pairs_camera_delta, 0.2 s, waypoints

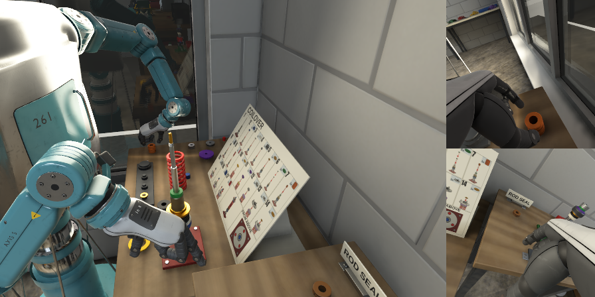R -94 183 492, 2 78 62, 99 8 -14, 72, tips 15 -12 123, 16 105 124, 6 44 74. L -290 -26 1170, -14 59 80, 94 -18 30, 27, tips 15 -18 124, 15 -76 126, 6 -43 74. Base. Camera 1329, 0 -86 -51

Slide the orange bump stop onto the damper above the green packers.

R: grip=-1 thumb thumb_x=+0 thumb_y=+0 thumb_z=+0 index index_x=+0 index_y=+0 index_z=+0 middle middle_x=+0 middle_y=+0 middle_z=+0 | L: position x=-2 y=+10 z=+12 rotation rx=+0.0 ry=+0.1 rz=-0.1 grip=-1 thumb thumb_x=+0 thumb_y=+0 thumb_z=+0 index index_x=+0 index_y=+0 index_z=+0 middle middle_x=+0 middle_y=+0 middle_z=+0 | base forward=+0 left=+0 turn_left=+0.0
